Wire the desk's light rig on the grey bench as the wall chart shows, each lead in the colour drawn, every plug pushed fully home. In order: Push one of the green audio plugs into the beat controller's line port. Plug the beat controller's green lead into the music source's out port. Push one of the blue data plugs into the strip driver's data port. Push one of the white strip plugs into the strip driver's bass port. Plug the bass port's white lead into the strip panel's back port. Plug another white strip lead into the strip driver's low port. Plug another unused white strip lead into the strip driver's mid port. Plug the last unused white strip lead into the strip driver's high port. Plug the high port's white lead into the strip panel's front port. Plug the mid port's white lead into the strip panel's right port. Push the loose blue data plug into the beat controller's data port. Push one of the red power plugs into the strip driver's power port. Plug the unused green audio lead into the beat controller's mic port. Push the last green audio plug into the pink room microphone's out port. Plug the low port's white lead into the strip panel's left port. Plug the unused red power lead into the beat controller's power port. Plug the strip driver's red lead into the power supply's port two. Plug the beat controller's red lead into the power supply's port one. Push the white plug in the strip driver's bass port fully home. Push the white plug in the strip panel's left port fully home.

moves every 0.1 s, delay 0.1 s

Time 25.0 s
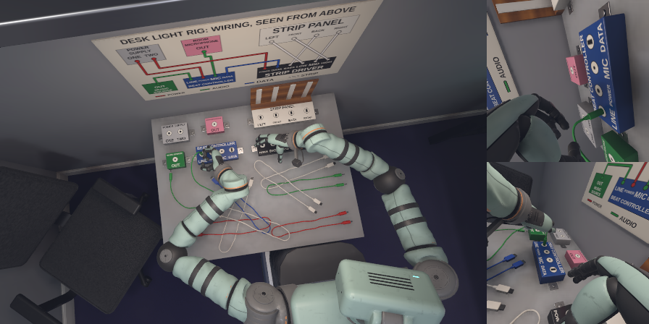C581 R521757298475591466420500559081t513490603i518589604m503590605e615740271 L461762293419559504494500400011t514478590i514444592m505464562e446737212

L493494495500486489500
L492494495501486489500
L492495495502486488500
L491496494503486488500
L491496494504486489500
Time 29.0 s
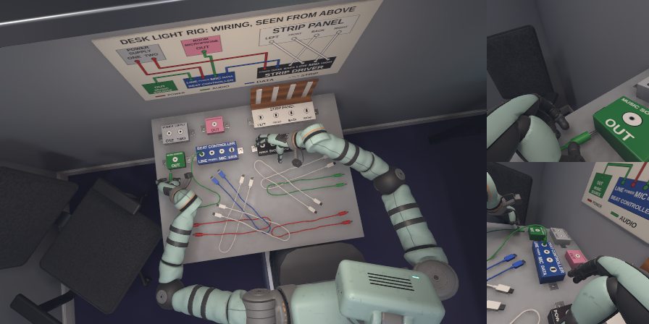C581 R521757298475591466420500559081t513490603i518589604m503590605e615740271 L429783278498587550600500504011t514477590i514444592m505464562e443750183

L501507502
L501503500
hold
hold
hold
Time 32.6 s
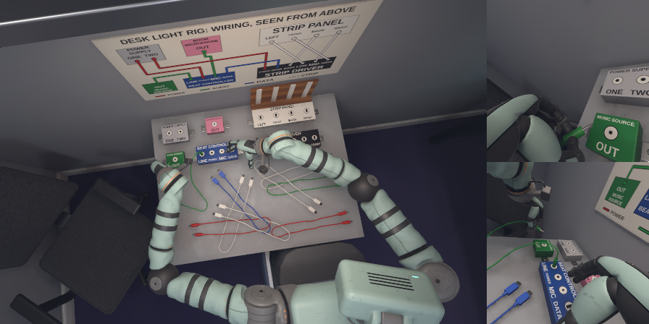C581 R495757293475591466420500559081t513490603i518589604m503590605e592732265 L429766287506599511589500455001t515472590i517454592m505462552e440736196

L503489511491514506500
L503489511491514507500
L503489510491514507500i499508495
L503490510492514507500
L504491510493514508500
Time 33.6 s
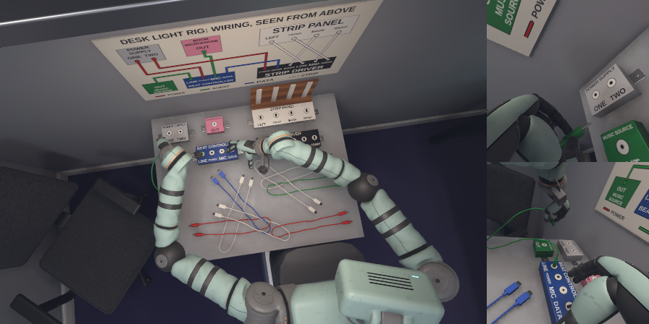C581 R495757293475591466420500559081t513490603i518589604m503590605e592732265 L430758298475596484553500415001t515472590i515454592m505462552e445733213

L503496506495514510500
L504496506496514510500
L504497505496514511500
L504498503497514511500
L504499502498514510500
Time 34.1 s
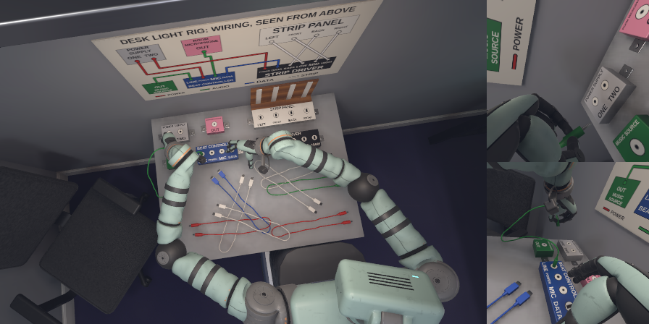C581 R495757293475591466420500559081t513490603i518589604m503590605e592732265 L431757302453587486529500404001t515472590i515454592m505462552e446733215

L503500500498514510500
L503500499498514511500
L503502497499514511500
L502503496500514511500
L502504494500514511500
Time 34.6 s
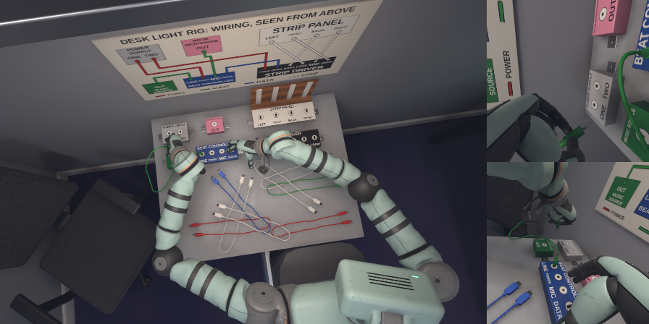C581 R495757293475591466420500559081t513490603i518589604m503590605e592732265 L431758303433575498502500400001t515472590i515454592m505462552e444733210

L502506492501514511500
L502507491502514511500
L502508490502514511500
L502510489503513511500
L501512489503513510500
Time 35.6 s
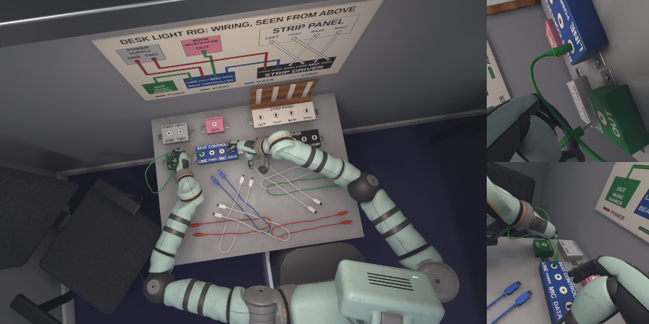C581 R495757293475591466420500559081t513490603i518589604m503590605e592732265 L432768297419550532463500407001t516472590i516454592m505462552e438732191

hold
L503500499501500505500
L504503499502500509500
L504504499502500510500
L503504499502500510500
L502503499
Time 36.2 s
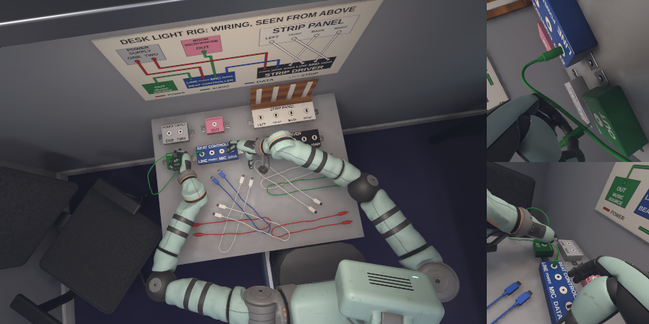C581 R495757293475591466420500559081t513490603i518589604m503590605e592732265 L433770296415541533463498407001t516472590i516454592m505462552e439736192

L502503499
L501503499
L501503499500500501500
hold
hold
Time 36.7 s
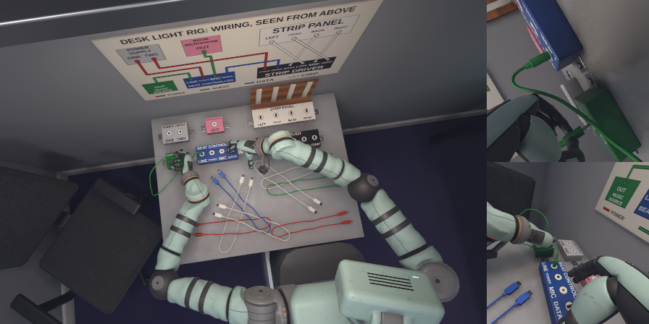C581 R495757293475591466420500559081t513490603i518589604m503590605e592732265 L433772297413535533463497407001t516472590i516454592m505462552e440740192

L501499499
hold
Lt501490495i502509494m500500501
L501498498502500499500t501485492i503514490e500499501
L500498498504500498500t503480488i505519486
L500498498503500499500
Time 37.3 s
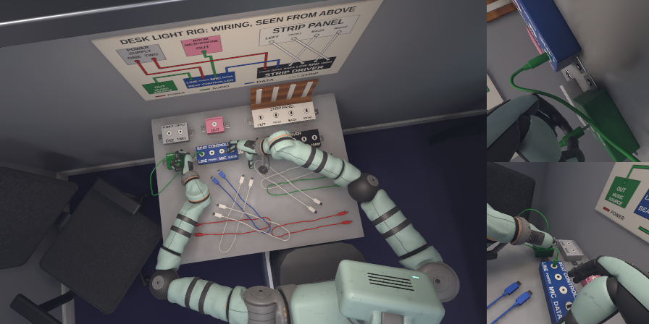C581 R495757293475591466420500559081t513490603i518589604m503590605e592732264 L433772296413535534463498407001t515471590i516454592m505462553e440740192

Lt503480487i505519485
Lt503478485i505521482
Lm500500499
Lt502481488i504518486
Lt502484490i504516488
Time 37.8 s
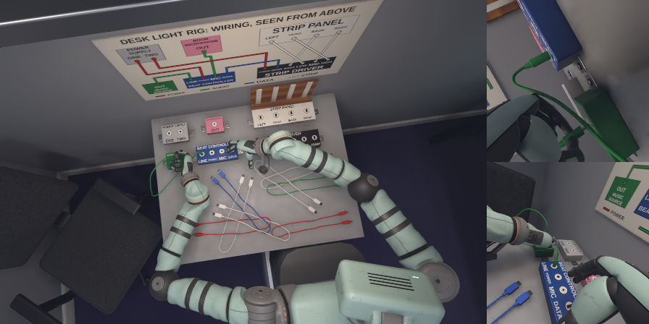C581 R495757293475591466420500559081t513490603i518589604m503590605e592732264 L433772296413536534463501407001t515471591i516454592m505462553e440740191

L501499499501500500500t502481488i504518486
L501501498502500500500t502482488
L501502498t502485491i504515489
L500502499t502483489i504517487
L500503499t503480487i505519484
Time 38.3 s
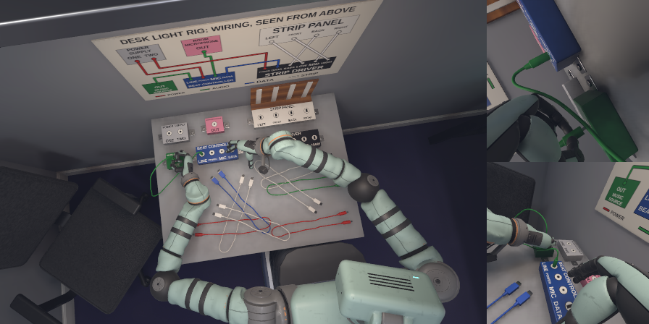C581 R496757293475591466420500559081t513490603i518589604m503590605e592732264 L433773296413535535463503407001t515471591i515454592m505462552e440741190

L500503499t503478485i505521482
L500502499t504476482i506523479
L501502499t505474480i507524477
L501503499i507524476
L500503499
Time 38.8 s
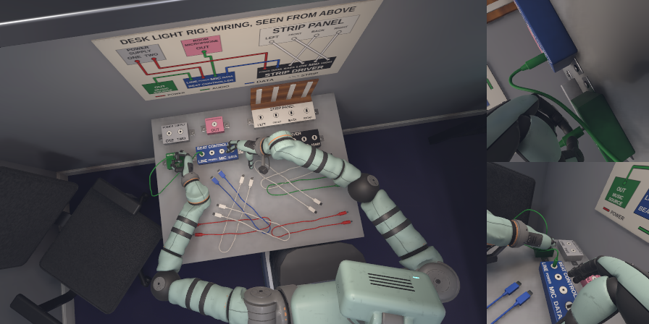C581 R496757293475591466420500559081t513490603i518589604m503590605e592732264 L433774296413535535464503407000t515471591i515454592m505462552e441742191

L500504499500500499500
hold
L500505499
L500506499
hold
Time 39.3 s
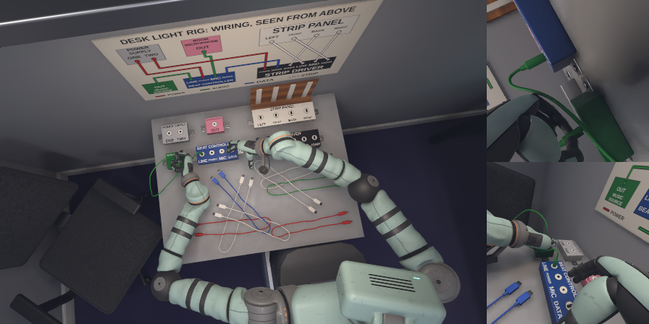C581 R496757292475591466420500559081t513490603i518589604m503590605e592732264 L433774296413535535464503407000t515471591i515454592m505462552e441742191

L500506499
L500505499
L501504498
hold
L500505499
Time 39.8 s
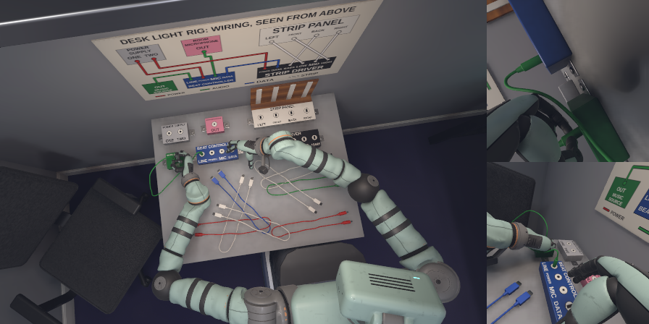C581 R496757293475591466420500559081t513490603i518589604m503590605e592732264 L433776296413535535464503407000t514470591i515454592m505462552e441743191

hold
hold
hold
R505497498502503499500 L501502499t503485492i504515490
R513495495504507497500 L501499499t501500500i500501500
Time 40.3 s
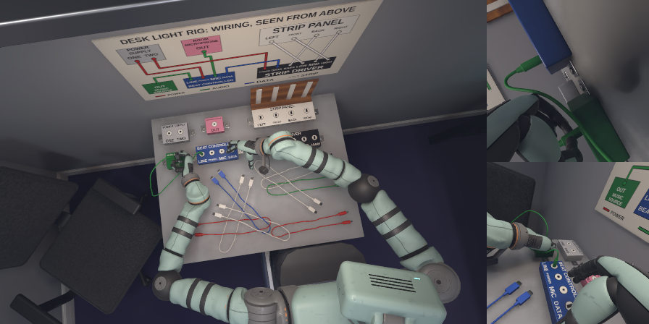C581 R496757292475591466420500560081t513490603i518589604m503590605e592732264 L433776296413535535464503407000t514470590i515454592m505462552e441743191

R527492490505510495500 L501498499t500501500i500499500
R539489485506512494500 L502496498t500502500i500498500
R545488482506512494500 L509489495499500501500t500502500i500498500
R547488482505511494500e534498511 L518481492497500502500t500503500i500498500
R547489482504510493500 L528474487497501499500t500507500i499491499m500501504
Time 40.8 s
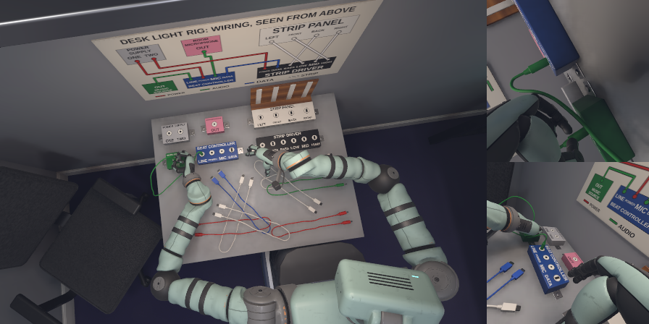C581 R514752286478596482434499575081t513490603i518589604m503590605e608734271 L435773295413536535463502407004t514473591i515451593m505462552e441742190

R547491482504510493500 L534469484497503495500t500508501i499490499m500501505
R547492483504510492500 L534471483495505490500t500505500m500500505
R547494483503510492500 L532477483494507487500m500500505e494468495
R546496483503511492500 L529483484493508486500m500500505
R546499483503511492500 L525488486492508486500m500501504
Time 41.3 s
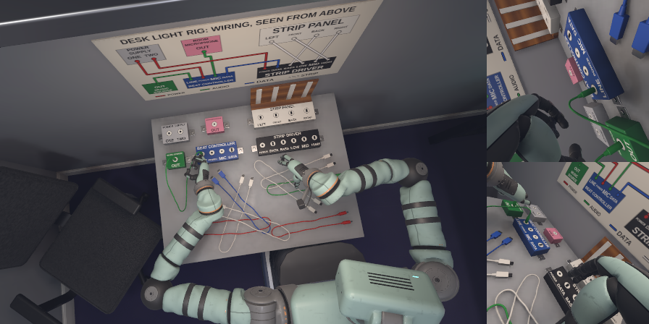C581 R539749278487599494450499587081t513490603i518589604m503590605e626727275 L453760287423551539455500411015t514480591i514441592m505463559e438729188

R545505484503511491500 L521493487491508485500
R542511485502512491500 L519497488491508485500
R529515489501509493500 L518500489491508486500
R515515494500504495500e503504500 L516503490490508486500
R507509498500502497500 L514508491490508486500
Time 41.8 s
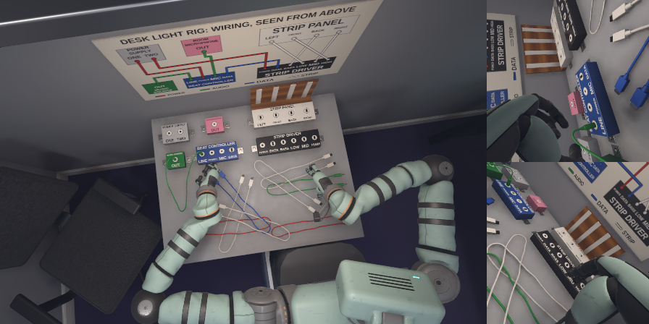C581 R559755271498600500467499594081t513490603i518589604m503590605e637716276 L464760281446575538442499419015t514480591i514441592m505464562e437713184

R503503499 L512513492490508486500
L510519492490507487500
L509525493490507488500
L506526496493505492500
L503522498497503497500
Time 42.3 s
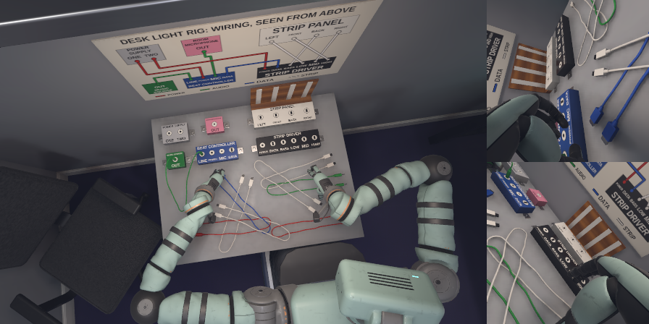C581 R560757271500600500468500595081t513490603i518589604m503590605e637717276 L470771277470591528431500427015t514480591i514441592m505464562e437712184

L502511498499501499500
L502502498
hold
hold
hold
hold
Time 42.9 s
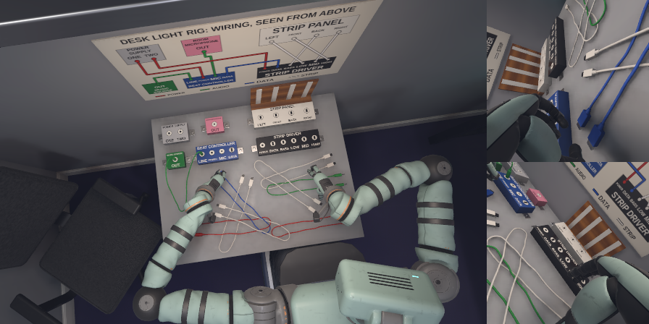C581 R560757271500600500468500595081t513490603i518589604m503590605e637717276 L471776277472592527430500428015t514480591i514441592m505464562e437717185

hold
R501499500
hold
R501499499
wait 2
L501503498503500503500
L501508497506500506500
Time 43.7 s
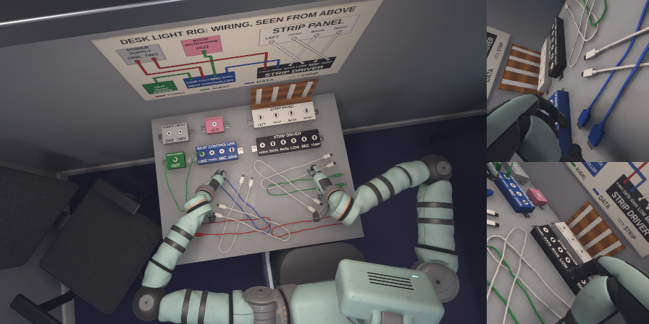C581 R560757271500600500468500595081t513490603i518589604m503590605e637717276 L471776277471592528430500428015t514480591i514441592m505464562e437717185

L502509496507501507500
L503510496507501507500
L503513496508500508500
L502516496508500508500
L500511496505500505500
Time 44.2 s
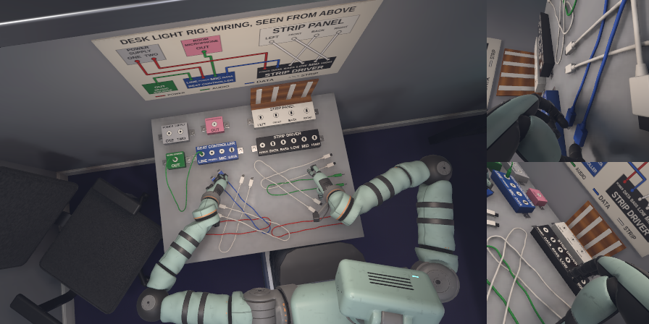C581 R560757271500600500468500595081t513490603i518589604m503590605e637717276 L471783275460582540430500429015t514480591i514441592m505464562e437725182

L498504495
L498501495
L498502497
Li500501500
hold
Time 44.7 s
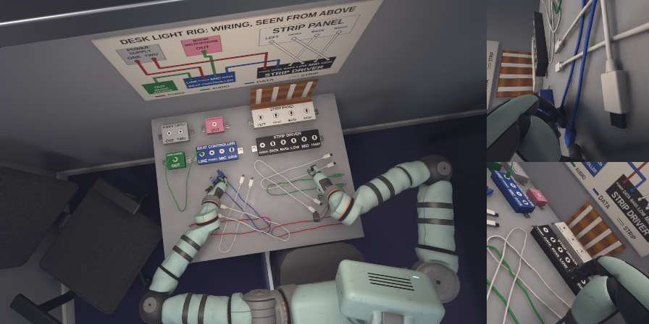C581 R560757271500600500468500595081t513490603i518589604m503590605e637717276 L470786274458580543430501429015t514480591i514441592m505464562e437729179

hold
hold
hold
hold
L499500498i500499500
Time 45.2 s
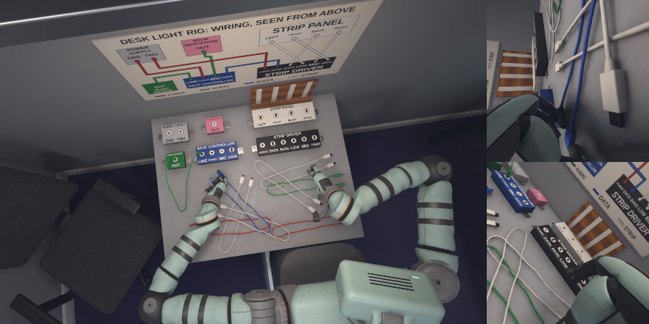C581 R560757271500600500468500595081t513490603i518589604m503590605e637717276 L470786274458580543430501429015t514480591i514442591m505464562e437729179

L499499497499500502500
L499499497
L500500498
hold
hold
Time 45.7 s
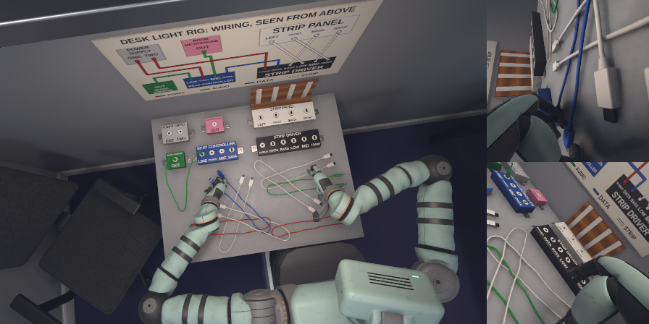C581 R560757271500600500468500595081t513490603i518589604m503590605e637717276 L469786273457580542430499429015t514480591i514441591m505464562e437728178

hold
hold
L500499499
hold
hold
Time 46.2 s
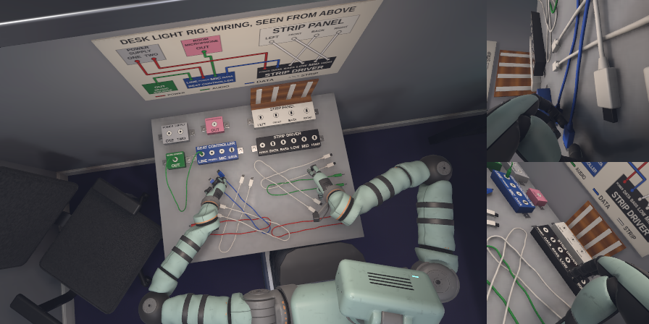C581 R560757271500600500468500595081t513490603i518589604m503590605e637717276 L469786273457580542429499429015t514480591i514441591m505464562e437728178

L501499499
hold
hold
Lt501497500i500502501
Lt501495500i501505500
hold
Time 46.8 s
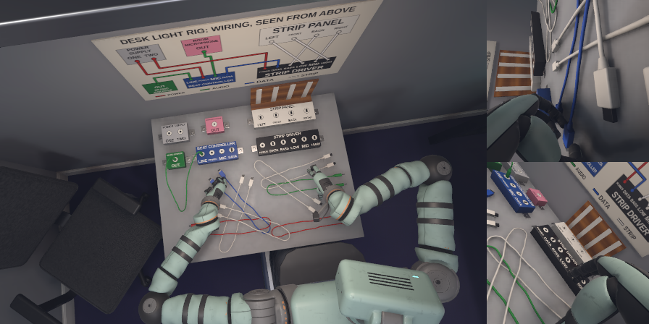C581 R560757271500600500468500595081t513490603i518589604m503590605e637717276 L469786273457580542430499429015t514480591i514441591m505464562e437728178

Li500505500
Li500505500
Lt500499500i500505500
Lt500498500i501505500
Lt500502500i500501500
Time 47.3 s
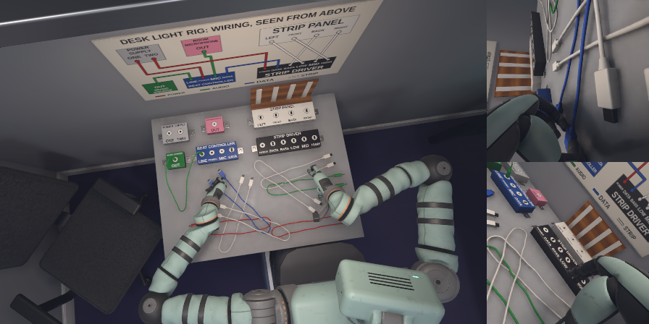C581 R560757271500600500468500595081t513490603i518589604m503590605e637717276 L469786273457580542430499429007t514475590i515448592m505464562e437728178

Lt500498498i500503498m500500499
Lt501493496i501506496m500500497
Lt501490496i502508496
Lt501492497m500500497
Lt501491497i501509497m500500497
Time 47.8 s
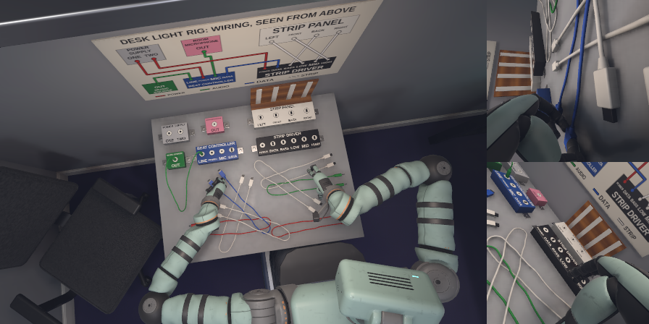C581 R560757271500600500468500595081t513490603i518589604m503590605e637717276 L469787273457580542430499429005t515474590i515449591m506464560e437728178

Li501509496
Lt501490496m500500497
L500498499t501489495i502511495
L501493499t502486493i503513493m500500498
L502485500500500499500t501488494i502511494m500500498
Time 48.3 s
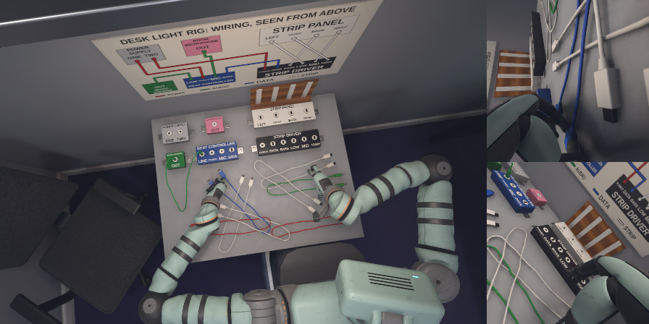C581 R560757271500600500468500595081t513490603i518589604m503590605e637717276 L469786273457580542430499429005t515474590i515450591m506464555e437728178

L506475504497497495500t501492496i502508496
L511468508493493491500t500494497i501506497m500499498
L517469513490491489500t501493497i501507497
L522474517490491488500m500499499
L526478520491491487500t501494498i501506497
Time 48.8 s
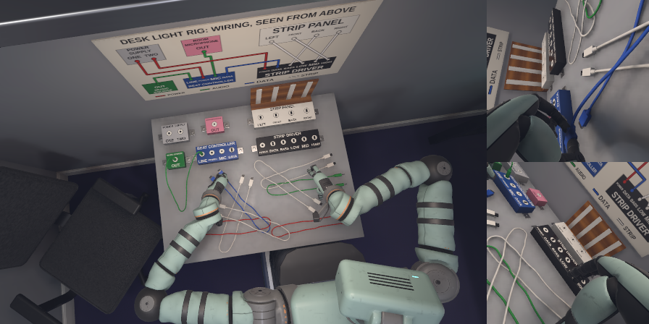C581 R560757271500600500468500595081t513490603i518589604m503590605e637717276 L474774277463588531436500423005t515474590i515450592m506463553e437721185

L529480523491491487500
L532481525492491487500
L534483526493491487500
L534485526493491487500
L534487526493491486500t500493497
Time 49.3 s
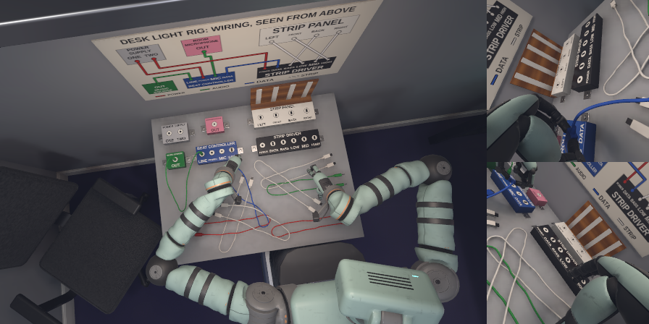C581 R560757271500600500468500595081t513490603i518589604m503590605e637717276 L490765289483598510451500413006t515474590i515450592m506462552e442729207

L533488526494491486500t501492496i502508495
L532489525495491486500t501490496i502509495
L532491524496491486500t501489495i502511494
L531492523496491485500t502487494i502512493
L530494522496491485500t502486493i503513492
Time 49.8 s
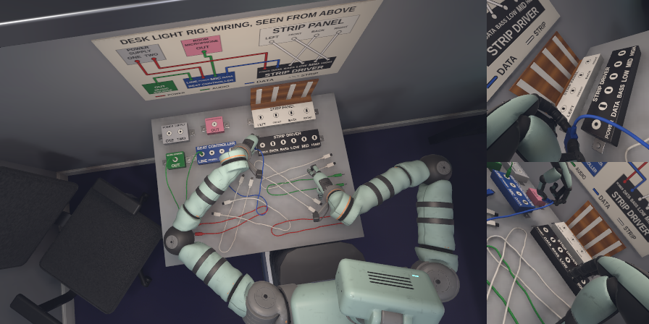C581 R560757271500600500468500595081t513490603i518589604m503590605e637717276 L509760303509600496466499406006t515474590i515450592m506462552e452732226

L528495521497490485500i503513492
L525497518498490485500
L522499516498490484500
L519500513499491484500
L516502510499491485500
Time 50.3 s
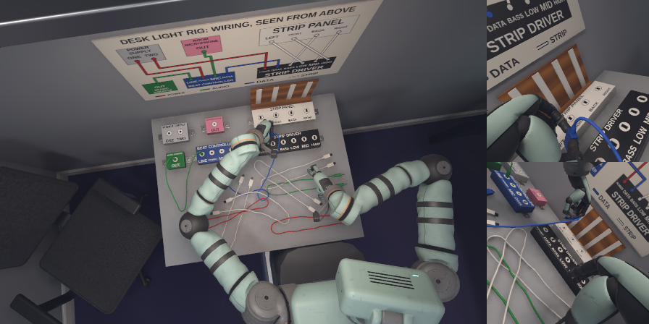C581 R560757271500600500468500595081t513490603i518589604m503590605e637717276 L524758315538592493484499401006t515474590i515450592m506462552e462737236

L511504505500490485500
L506505501500490484500t501490495i502510494
L501508496500491484500t501491496i502508495
L497510492501491484500t500494497i501506497
L493513489501491484500t500493497
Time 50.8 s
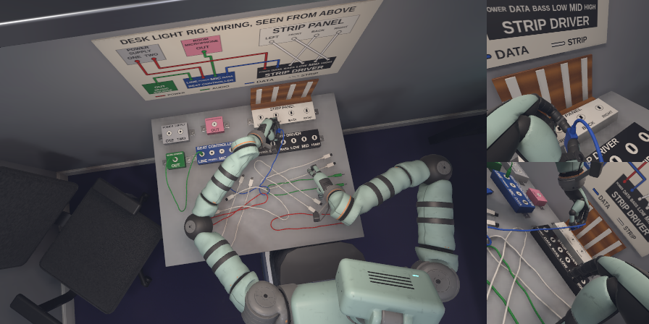C581 R560757271500600500468500595081t513490603i518589604m503590605e637717276 L530761318564577501501500400006t515474590i515450591m506462552e463746233

L491515487501491485500t500494497e496528474
L493515489502493490500
L496513492501497495500t501492497i501507496
L498507496500499498500t501494498i501506497
hold
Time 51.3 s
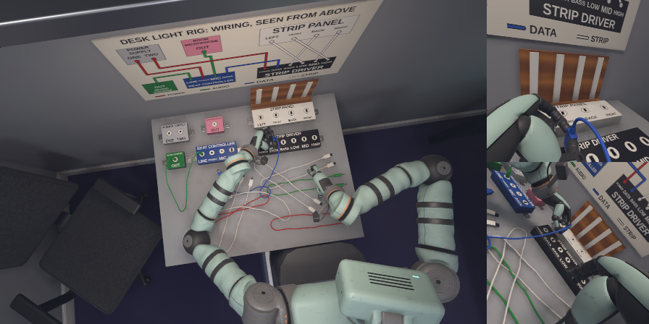C581 R560757271500600500468500595081t513490603i518589604m503590605e637717276 L527768313579561512514500401006t514474590i515450591m506462552e460758221

L501499499
L501499499500500500500
hold
hold
hold
L502501498502499499500
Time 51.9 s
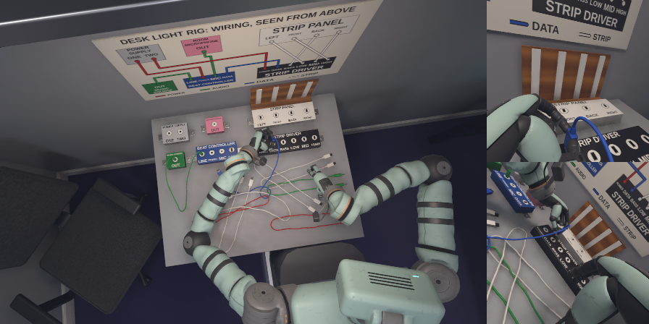C581 R560757271500600500468500595081t513490603i518589604m503590605e637717276 L526769313579560512515500401006t515474590i515450592m506462552e460758220

L502504496503498497500
L502505495503497497500
L502505496503497497500
L502505498
L501504499
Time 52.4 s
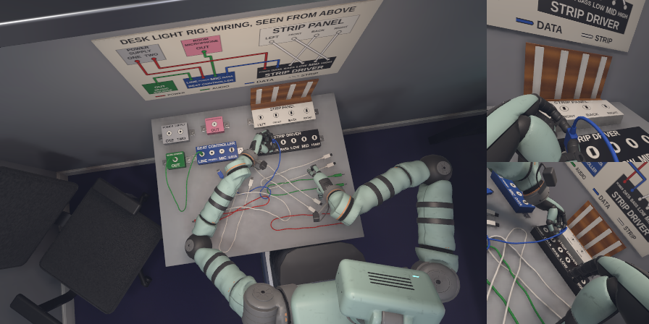C581 R560757271500600500468500595081t513490603i518589604m503590605e637717276 L527772312581556518519504402006t515475590i515450592m506462552e462763216

L501504499
L501504499
hold
Lt500492497i501507496
Lt501490496i502508495
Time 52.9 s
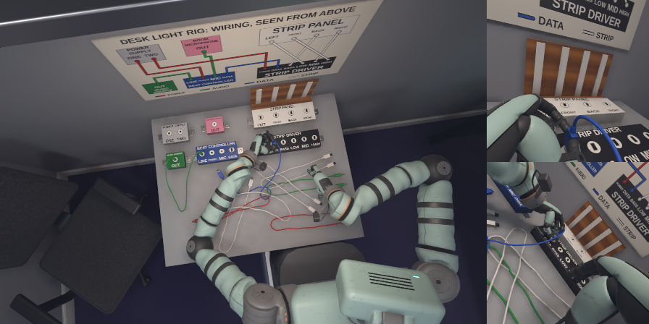C581 R560757271500600500468500595081t513490603i518589604m503590605e637717276 L527774312581556518519504402006t515475590i515450591m506462552e462764216

Lt501489495i502510495
L501500499500500501500t501486493i503513492
L501499499499500506500t501483491i503516490
L502499499497500512500t501482491
L502499499497500515500t501483492i503515491
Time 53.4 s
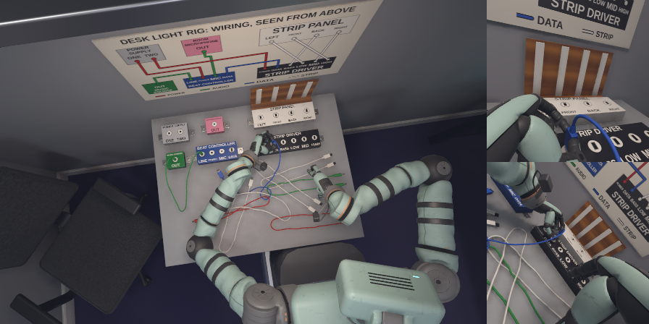C581 R560757271500600500468500595081t513490603i518589604m503590605e637717276 L527774312579559518519504402006t516474590i515450591m506462552e462763216

L501498499497500515500t500487494i502512494
L501498499497500515500t499490496i501509495
L501499499497500515500t499492496
L501499499497500514500i502509495
L501498499497500513500t500490495i502510494
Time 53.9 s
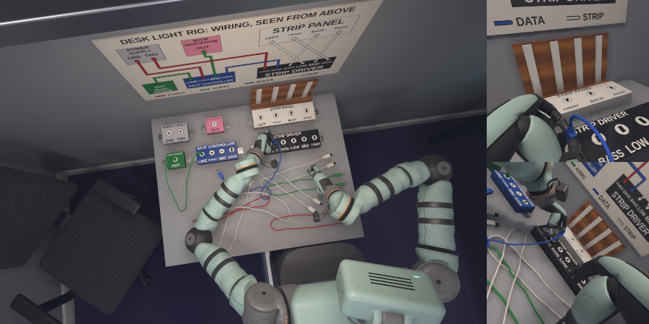C581 R560757271500600500468500595081t513490603i518589604m503590605e637717276 L527775311559579514518504402005t516474590i515450592m506462552e462757223

L501498499499500509500t500490496i502509495
Lt500491496i502508496
Lt500490496i502509495
Lt500488495i502511494
Lt500491497i501509496
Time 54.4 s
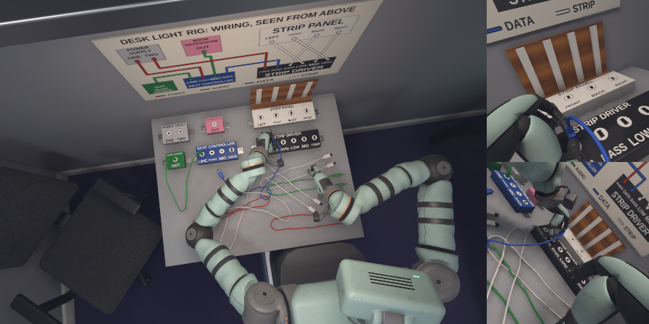C581 R560757271500600500468500595081t513490603i518589604m503590605e637717276 L527775311548587512517504402006t516474590i516450591m506462552e463754226

Lt500490496i501510495
L500500499500500499500t500487494i500512493
L500502499501500499500t501483491i501515490
L500503499502500499500t502481489i501518488
L500504499501500498500t503478487i503520485
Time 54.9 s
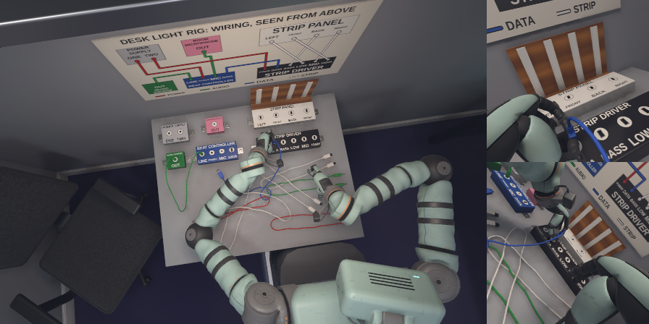C581 R560757271500600500468500595081t513490603i518589604m503590605e637717276 L527775311549586513517504402005t515474590i517450592m506462552e463755226

L501505499501500498500t503476485i504522483
L501505499t503474482i505523481
L501506499501500499500t503473481i505524480
Li506524480
R500499500 L501507499
